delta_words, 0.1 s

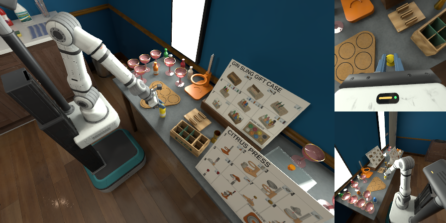R -28 751 634, 57 81 14, 24 0 -97, 20. Base. Camera 857, 0 79 62, 100 0 0

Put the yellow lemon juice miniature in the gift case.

R right 6 up 21 near 5 cw 1 close 20 B500500500
